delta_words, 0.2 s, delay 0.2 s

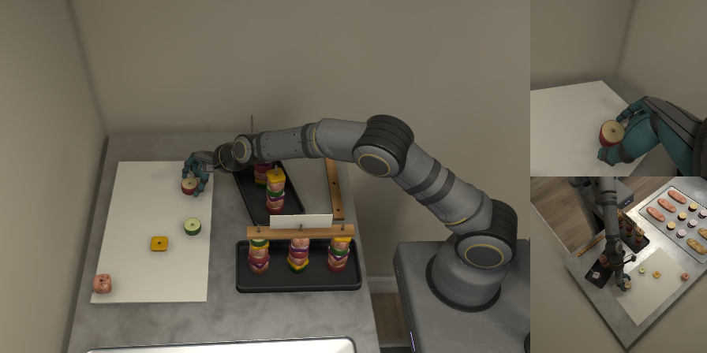R -162 1024 886, -43 87 -25, -49 0 87, 33, tips 13 9 105, 13 71 106, 5 37 62. Base. Camera 1055, 1 75 66, 100 -1 0

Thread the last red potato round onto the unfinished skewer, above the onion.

R left 1 down 5 tipaway 0 close 1t500502500i500497500m500500500 B500500500
